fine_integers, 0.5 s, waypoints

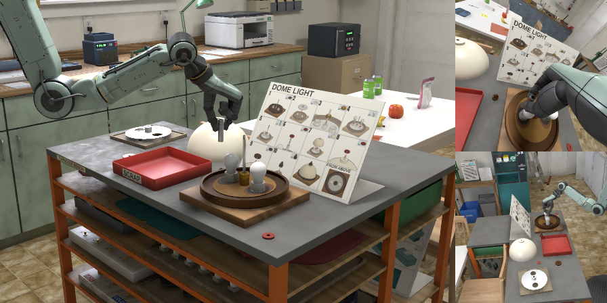R 616 -72 201, -1 14 -99, 100 4 0, 2, tips 19 41 148, 21 70 150, 8 54 75, -14 51 67. Base. Camera 147 -1456 606, 32 90 -31, 94 -33 -1
61613,-7232,20091,-20990,-21942,-1446,152,1926,4139,14842,2144,6964,15006,849,5438,7543,-1360,5142,6730,0,0,0

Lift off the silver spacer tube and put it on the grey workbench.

58696,-507,11647,-20647,-22330,-1431,0,2051,5486,14391,2327,5656,14543,844,5352,7591,-1355,5062,6781,2,0,4
